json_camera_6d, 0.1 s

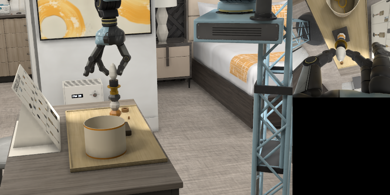R -133 -108 1841, 4 96 29, -99 0 16, 27, tips 0 -27 176, 30 100 175, 0 23 178, -30 95 176. Camera 683, -3 -96 -28
{"arm": {"position": [-0.133, -0.108, 1.841], "rotation": [-0.153, 0.290, -0.945, -0.987, -0.003, 0.159], "gripper": 0.027, "thumb": [0.000, -0.027, 0.176], "index": [0.030, 0.100, 0.175], "middle": [0.000, 0.023, 0.178], "ring": [-0.030, 0.095, 0.176]}}

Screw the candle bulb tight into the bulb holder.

{"arm": {"position": [-0.134, -0.109, 1.842], "rotation": [-0.147, 0.292, -0.945, -0.988, -0.003, 0.153], "gripper": 0.012, "thumb": [0.000, -0.022, 0.174], "index": [0.030, 0.099, 0.175], "middle": [0.000, 0.016, 0.176], "ring": [-0.030, 0.094, 0.176]}}
